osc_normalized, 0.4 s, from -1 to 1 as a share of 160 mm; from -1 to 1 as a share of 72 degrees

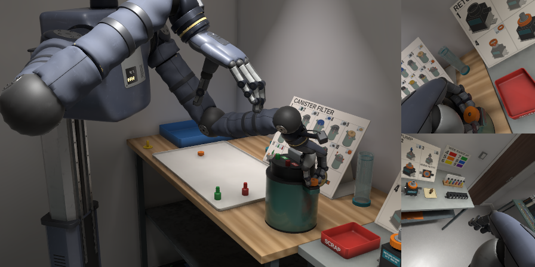R 448 -279 1361, 0 0 -100, 100 0 0, 96, tips 15 -12 123, 21 106 124, 4 106 125, -13 107 122, -28 104 102. L 582 165 1034, -1 0 -100, -56 -83 0, 20, tips 15 -30 124, 24 -66 125, 6 -64 124, -10 -40 62, -21 -40 56. Base. Camera 667 -1116 1578, -30 91 -31, 95 31 -1

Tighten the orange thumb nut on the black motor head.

[0.000, 0.000, 0.000, 0.000, 0.000, 0.000, -1.00, 0.000, 0.000, 0.000, 0.000, 0.000, 0.000, 0.000, 0.000, 0.000, 0.000, 0.000, 0.000, 0.000, 0.000, 0.000, -0.001, 0.003, 0.000, 0.001, -0.005, -0.255, 0.92, -0.001, -0.008, 0.003, 0.000, 0.000, 0.000, 0.000, 0.000, 0.000, 0.001, -0.002, -0.019, -0.002, -0.002, -0.014, 0.000, 0.000, 0.000]
